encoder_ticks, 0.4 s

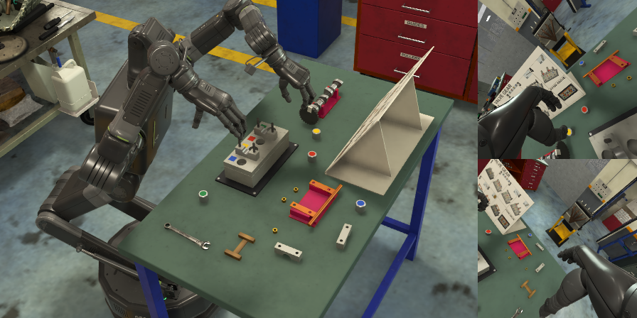R joints 161 52 -91 83 -78 109 -148, 429 -323 1239, 0 0 -100, 100 0 0, 96, tips 15 -12 123, 21 106 124, 4 106 125, -13 107 122, -28 104 102. L joints 137 22 -94 88 89 -82 48, 555 38 1064, 4 14 -99, -95 30 1, 37, tips 16 -23 124, 23 -74 125, 6 -76 124, -10 -40 65, -21 -39 59. Torso joints 152. Camera 797 -1372 2119, -22 71 -67, 97 23 -7
3884,2644,1018,2987,1155,3284,364,96,15,-12,123,21,106,124,4,106,125,-13,107,122,-28,104,102,3610,2295,983,3053,3066,1115,2591,37,16,-23,124,23,-74,125,6,-76,124,-10,-40,65,-21,-39,59,152

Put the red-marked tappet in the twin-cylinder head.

3884,2645,1018,2988,1156,3284,365,96,15,-12,123,21,106,124,4,106,125,-13,107,122,-28,104,102,3511,2290,929,3087,2960,1239,2520,41,15,-19,124,23,-76,125,6,-75,125,-10,-40,66,-21,-38,59,152
